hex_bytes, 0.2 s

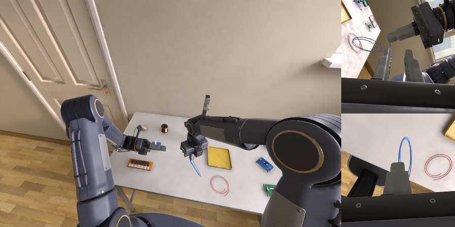R 102 589 342, 0 100 0, 92 0 39, 0. L -36 567 377, 98 0 -18, -8 -90 -43, 20. Base. Camera 1589, 0 67 74, 100 0 0

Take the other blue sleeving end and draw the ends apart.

83386A6D5804800AA2FEC7E77C692A800800800D17800800800
